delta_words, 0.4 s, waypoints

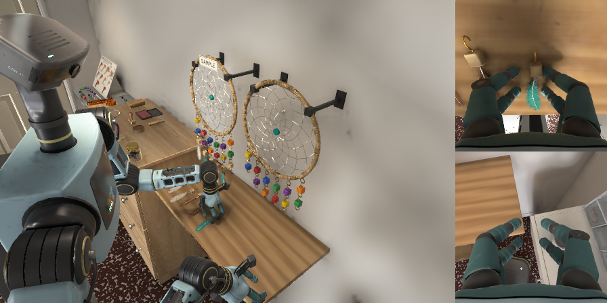R 64 712 421, 58 77 28, 43 0 -90, 29, tips 19 -22 131, 19 23 131, -19 22 131, -19 -22 131. L -69 853 835, 2 100 -3, 62 -3 -79, 35, tips 19 25 131, 19 -26 131, -19 -25 131, -19 25 131. Base. Camera 874, 0 54 84, 100 1 0

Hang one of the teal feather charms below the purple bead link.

R right 0 open 1i500500500m500499499r500500500 L left 5 down 5 away 5 tipaway 1 tipleft 1 close 3t500497500i500504500m500503500r500497500 B500501500
